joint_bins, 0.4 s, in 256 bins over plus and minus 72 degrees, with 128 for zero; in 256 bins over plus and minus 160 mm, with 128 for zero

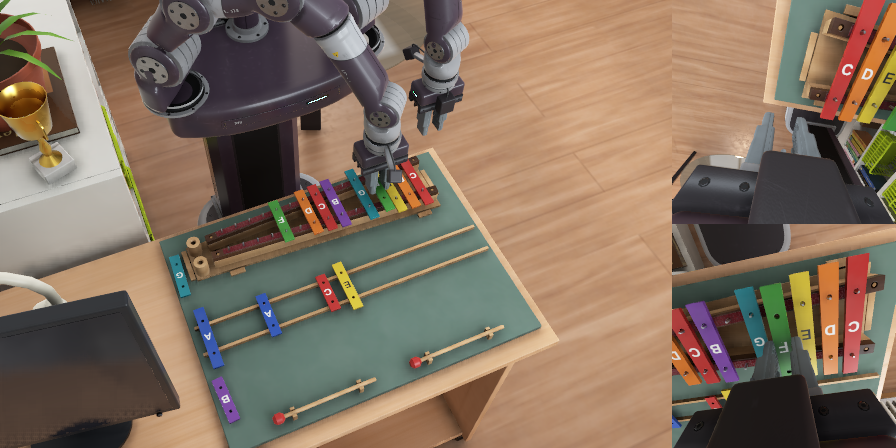R joints -50 31 25 90 0 33 -131, 328 127 87, 0 0 -100, 0 100 0, 19. L joints 26 -4 39 130 0 16 -26, 253 282 116, 0 0 -100, 0 -100 0, 25. Torso joints 649. Base. Camera 1063 -299 1189, -51 23 -83, 40 92 1

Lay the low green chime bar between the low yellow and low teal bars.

128 129 129 128 128 126 128 0 128 128 128 128 128 128 128 67 128 128 128 128
